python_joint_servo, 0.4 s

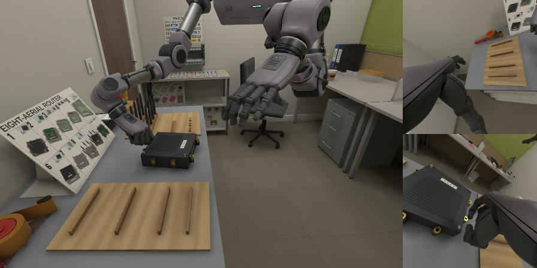R joints 38 -3 47 32 -98 -110, 523 -151 958, 0 0 -100, -39 92 0, 3, tips 16 33 108, 22 60 109, 5 44 74, -11 40 66, -27 38 60. L joints 9 11 127 19 -98 -4, 470 279 1171, 0 0 -100, -96 26 0, 96, tips 15 37 107, 29 -132 104, 5 -133 105, -19 -133 101, -45 -125 82. Torso joints 678. Base. Camera 893 470 1366, -67 -58 -47, -64 77 -3
right.servo_j([0.658, -0.057, 0.820, 0.560, -1.709, -1.913])
right.gripper.move(0.003)
right.move_thumb(0.016, 0.033, 0.108)
right.move_index(0.022, 0.060, 0.109)
right.move_middle(0.005, 0.044, 0.074)
right.move_ring(-0.011, 0.040, 0.066)
right.move_little(-0.027, 0.038, 0.060)
left.servo_j([0.155, 0.200, 2.213, 0.337, -1.708, -0.072])
left.gripper.move(0.096)
left.move_thumb(0.015, 0.037, 0.107)
left.move_index(0.029, -0.132, 0.104)
left.move_middle(0.005, -0.133, 0.105)
left.move_ring(-0.019, -0.133, 0.101)
left.move_little(-0.045, -0.125, 0.082)
torso.move(0.678)
base.move(0.000, 0.000, 0.000)

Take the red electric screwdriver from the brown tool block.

right.servo_j([0.640, -0.058, 0.897, 0.564, -1.758, -1.882])
right.move_middle(0.005, 0.044, 0.075)
left.servo_j([0.155, 0.200, 2.213, 0.337, -1.708, -0.071])
left.move_thumb(0.015, 0.038, 0.107)
left.move_index(0.030, -0.132, 0.104)
left.move_middle(0.005, -0.134, 0.105)
